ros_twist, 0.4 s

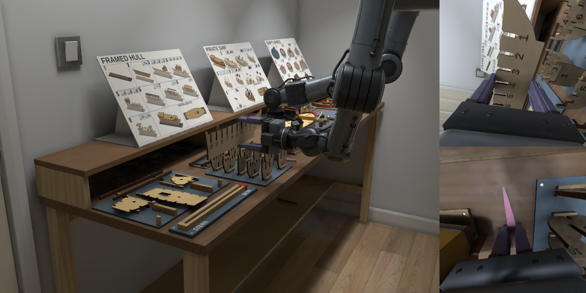R 421 -71 816, 0 0 -100, -11 99 0, 16. L 421 173 955, 100 -1 0, 0 -2 -100, 69. Base. Camera -147 1286 1277, 48 -83 -28, -86 -50 -1

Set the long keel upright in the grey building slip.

right_twist: {linear: {x: -0.001, y: 0.000, z: 0.000}, angular: {x: 0.00, y: 0.01, z: 0.00}}
right_gripper: {position: 0.032}
left_twist: {linear: {x: 0.000, y: 0.000, z: 0.000}, angular: {x: 0.00, y: 0.00, z: 0.00}}
left_gripper: {position: 0.060}
cmd_vel: {linear: {x: 0.000, y: 0.000}, angular: {z: 0.000}}
